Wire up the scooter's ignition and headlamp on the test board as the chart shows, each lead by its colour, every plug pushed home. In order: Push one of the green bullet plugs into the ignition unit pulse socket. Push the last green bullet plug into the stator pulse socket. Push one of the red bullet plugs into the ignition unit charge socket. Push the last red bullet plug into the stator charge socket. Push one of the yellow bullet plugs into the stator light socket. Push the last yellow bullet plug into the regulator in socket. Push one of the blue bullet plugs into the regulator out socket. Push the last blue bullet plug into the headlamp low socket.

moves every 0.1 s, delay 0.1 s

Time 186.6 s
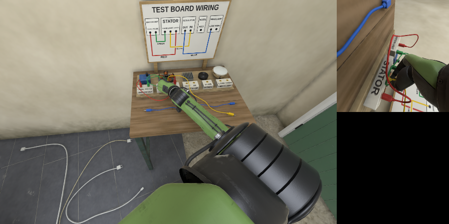C554 R497636399522540589403497525000t511539624i516559626m507545562r490543556e559622298

R500506499
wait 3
R500506498t506526489i505472487m500500501
Rt504508496i502488495m500500504r500498504
R500505498t503489500i500507499m499499509r500497507
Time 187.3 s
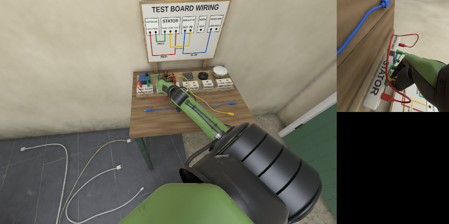C554 R497636399522541589403498525000t512538624i516559626m507545564r490543557e558622297

R501505497t503482501i499514500m499499507r500498506
R501504494t503481501i499516500r500499506
R500502491500499500500t501488500i499511500m500500502r500500504
R498502488t500496500i499503500m500500502
